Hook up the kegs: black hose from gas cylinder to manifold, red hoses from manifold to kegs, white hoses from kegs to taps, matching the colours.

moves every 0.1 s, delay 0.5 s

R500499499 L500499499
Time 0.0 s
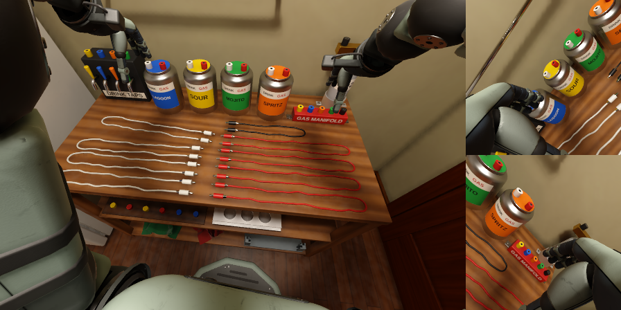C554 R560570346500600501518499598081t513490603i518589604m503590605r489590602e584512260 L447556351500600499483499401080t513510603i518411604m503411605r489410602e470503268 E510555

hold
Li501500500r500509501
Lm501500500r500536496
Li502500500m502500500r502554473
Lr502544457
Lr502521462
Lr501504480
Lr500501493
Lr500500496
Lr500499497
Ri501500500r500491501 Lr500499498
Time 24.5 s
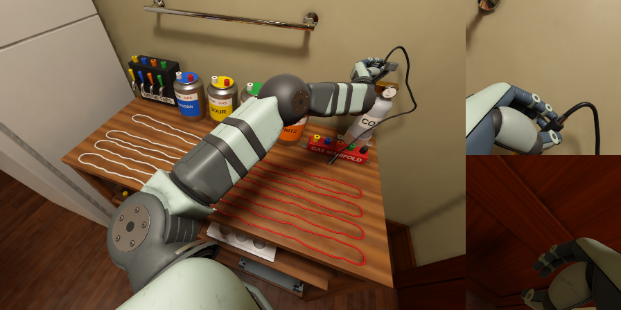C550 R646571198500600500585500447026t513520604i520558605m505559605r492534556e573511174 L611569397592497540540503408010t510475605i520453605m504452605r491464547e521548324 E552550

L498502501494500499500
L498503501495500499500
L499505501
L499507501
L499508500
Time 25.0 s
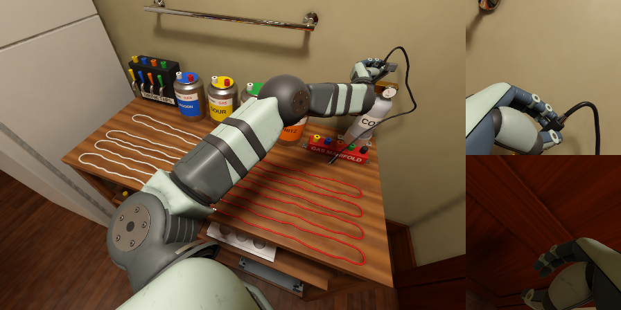C550 R646571198500600500585500447026t513520604i520558605m505559605r492534556e573511174 L611569397592497540540502408010t511475605i520453605m506452606r491464547e521548324 E552550

hold
hold
hold
L500501500
L500495499
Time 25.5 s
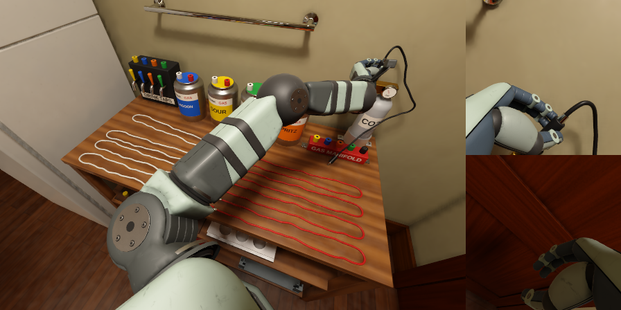C550 R646571198500600500585500447026t513520604i520558605m505559605r492534556e573511174 L611569398592497540540497408010t512475605i520453605m506452606r491464547e521548325 E552550

L501495498503500501500
L501496497506500501500
L500500497505500501500
L499502498t505475490m498513493
L498504500
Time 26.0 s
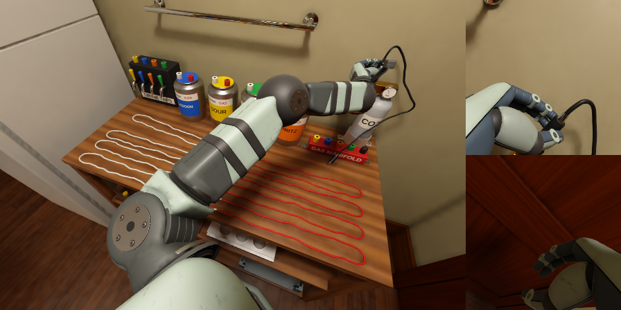C550 R646571198500600500585500447026t513520604i520558605m505559605r492534556e573511175 L611569398592498540540497408010t512475605i520452606m506452606r491464547e521548325 E552550

L498504501
Lm502512494
hold
L499503499
hold
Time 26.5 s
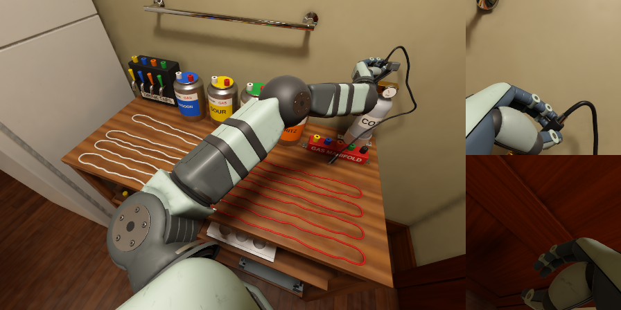C550 R646571198500600500585500447026t513520604i520558605m505559605r492534556e573511174 L612569396592497540540503408010t511475605i520453606m505452606r491464547e521549324 E552550

hold
L498498499t501475491i497513494
L499495499
L498495501
hold
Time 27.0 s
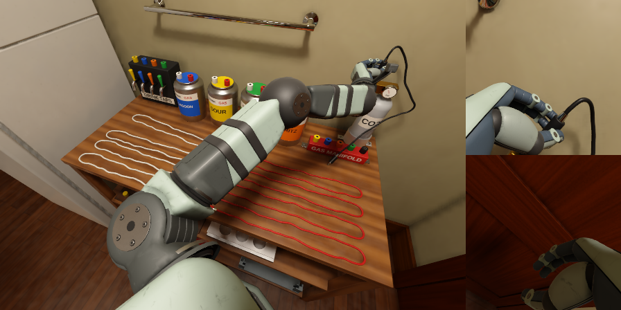C550 R646571198500600500585500447026t513520604i520558605m505559605r492534556e573511174 L612569397592497540540503408010t514475605i520452606m505452605r491464547e522549324 E552550

L497500501
L498503500
L498504500t504474490i497511495
L498504500
hold
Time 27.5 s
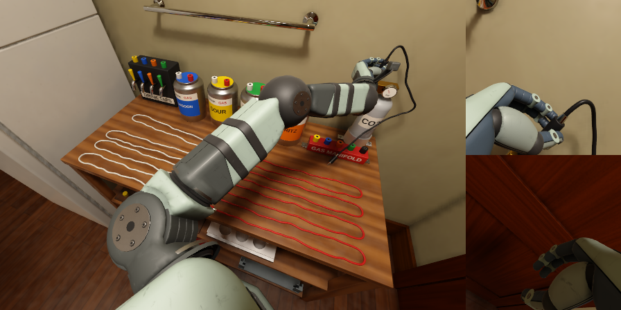C550 R646571198500600500585500447026t513520604i520558605m505559605r492534556e573511174 L612568397592497540540503408010t512476605i521453605m505453605r491464547e521549324 E552550

hold
hold
L499498500
L499495499
L498495498
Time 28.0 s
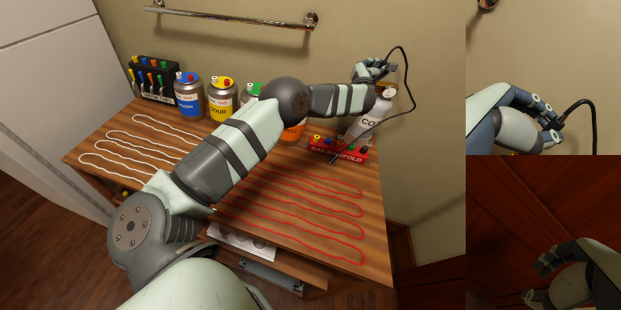C550 R646571198500600500585500447026t513520604i520558605m505559605r492534556e573511174 L612569397592497540540503408010t512475605i520453605m505452605r491464547e521549324 E552550

L497496496
L496500497
L497503498
L498504500
L499504500
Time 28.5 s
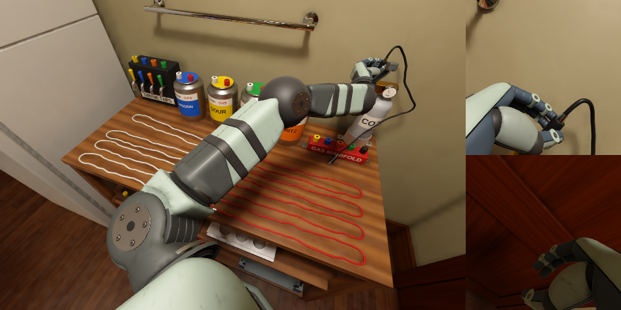C550 R646571198500600500585500447026t513520604i520558605m505559605r492534556e573511174 L612569397592497540540502408010t513475605i520452605m505452605r491464547e521549324 E552550

hold
L499501499
hold
hold
L499501500497500500500t502473489i497513495m499513493
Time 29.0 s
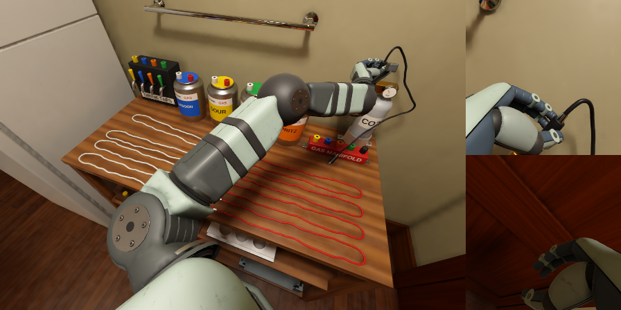C550 R646571198500600500585500447026t513520604i520558605m505559605r492534556e573511174 L611569396592497540540502408010t513475605i520452605m505452605r491464547e521548324 E552550

L498501501495500500500t503472489
L498502501
L499503501m498514492
L499505500
L499506500
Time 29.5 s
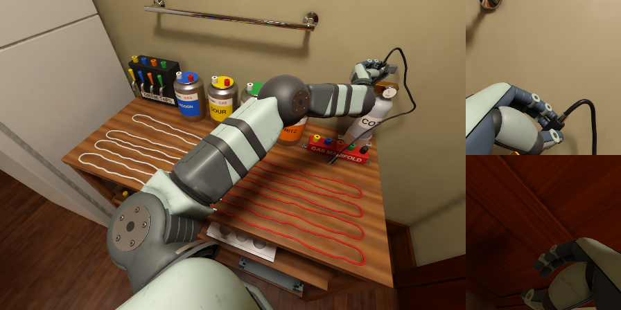C550 R646571198500600500585500447026t513520604i520558605m505559605r492534556e573511174 L611570396592497540540502408010t512475605i520452605m505452606r491464547e521549324 E552550

L499507500
L499508500
L499508500
L499507499
L499507499t500473489i497514494
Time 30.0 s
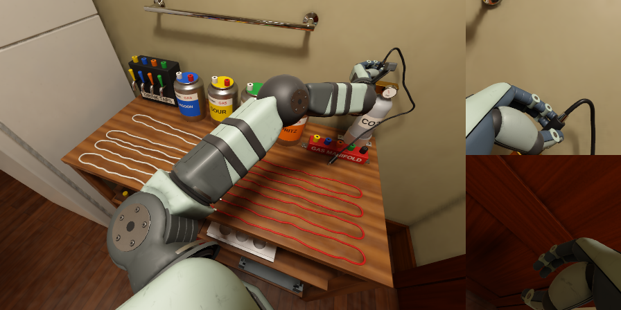C550 R646571198500600500585500447026t513520604i520558605m505559605r492534556e573511174 L611570397592498540540499408010t513475605i520452606m506452605r491464547e521549325 E552550

hold
hold
L499502500
L499499500t499479493i498511496m499511495
L498499500t500493498i499504498m499504498
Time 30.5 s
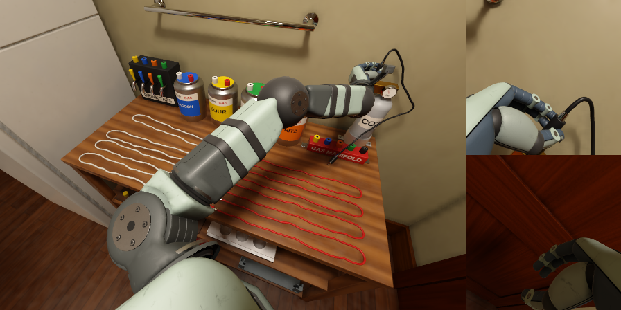C550 R646571198500600500585500447026t513520604i520558605m505559605r492534556e573511175 L611571397591498540540499409010t514475605i520452606m506452605r491464547e521550325 E552550

L498499500t501500500i500499500m500499500
Lt501500500
Lt501500500i500499500m500499500
L498499500500500500500t500500499i500499500m500499500
Lt500502500i499497500m500497500
